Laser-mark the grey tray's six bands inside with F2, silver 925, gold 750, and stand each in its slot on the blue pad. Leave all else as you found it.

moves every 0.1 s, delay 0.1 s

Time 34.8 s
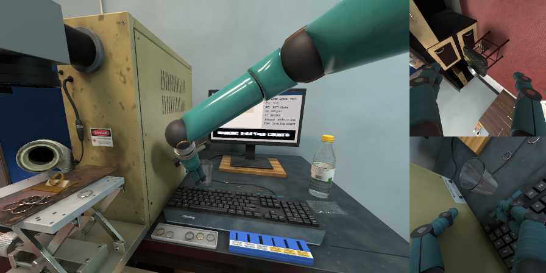C512 R486557380506571570557556439072t500455645i512544647m488544646e545476325 L435613173458557571476568431126t500575645i512426647m488426647e492517105 E464512

hold
R500490500t500503496i500496495m500496495
R501480496500499500500t500508491i500488484m500488484
R506478480497495498500t500511486i500488485
R512481464494491496500t500511488i500490490m500490490
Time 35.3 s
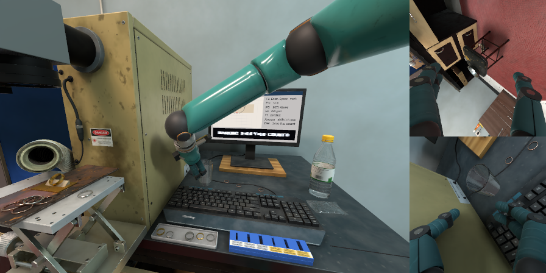C512 R487552379505571570558555440057t500461640i512535637m488534637e547473325 L435613173458557571476568431126t500575645i512426647m488426647e492517105 E464512

R514484455493489495500t500508492i500490496m500490496
R512487450492487494500i500490499m500489499
R506487449493486493500t500503499i500494499m500495500
R498484449495486492500t500504500i500495500m500495500e502481498
R490482449497485491500t500508501m500497500e490482498
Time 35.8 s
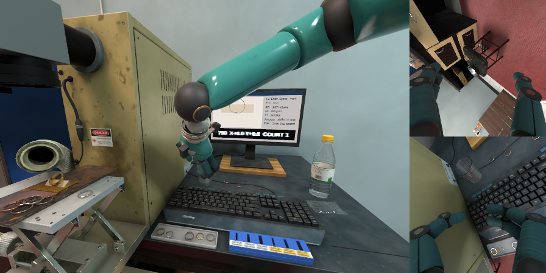C512 R492543353498579561576541450034t500472629i512522631m488522631e559462325 L435613173458557571476568431126t500575645i512426647m488426647e492517105 E464512

R484480451499485491500t500505500i500497500e482484498
R479479454500485491500t500504500e474486497
R475479455501486491500t500499500e466486496
R471481457502487491500t500501499i500498499m500498499e458487493
R468483458503487490500t500502500i500499500m500499500
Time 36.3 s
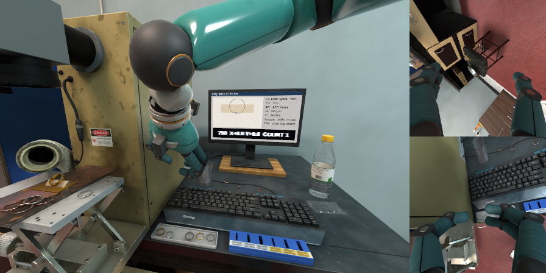C512 R481532327494580560593527474025t500477630i512519631m488519630e548453323 L435613173458557570476568431126t500575645i512426647m488426647e492517105 E464512

R464484461505488490500t500502500i500499500m500499500
R462488464506490490500t500502500i500501500m500501500
R458491465507492489500t500501500i500501500m500501500
R455494467507493489500
R454496470508494489500
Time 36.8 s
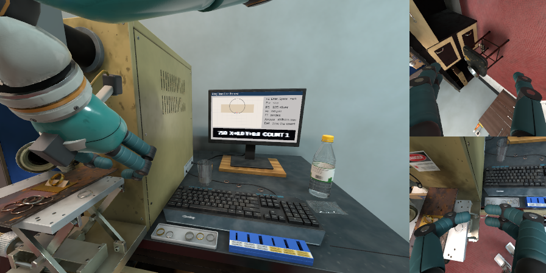C512 R463525308496575566599511493022t500480629i512519630m488519630e517449313 L435613173458557570476568431126t500575645i512426647m488426647e492517105 E464512

R454497473509494490500
R454499478508495489500
R456502486507496489500e460506454
R466506505502499490500e475503467
R479509523496502492500e491508489
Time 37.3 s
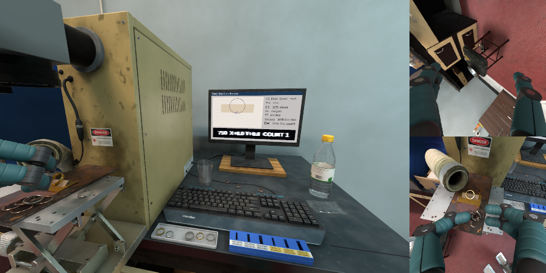C512 R436524295506564577599487503023t500480629i512519630m488519630e490453289 L435613173458557570476568431126t500575645i512426647m488426647e492517105 E464512

R491510529492502495500
R499511526490501497500
R501508521490499499500
R502506516491498501500
R501503509494498501500
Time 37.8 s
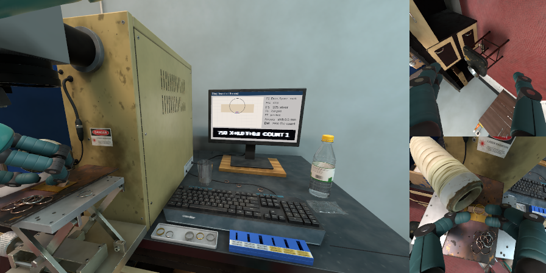C512 R433529308513574566598479504023t500480629i512519630m488519630e490457291 L435613173458557571476568431126t500575645i512426647m488426647e492517105 E464512

hold
R500500500
hold
hold
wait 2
R501500503
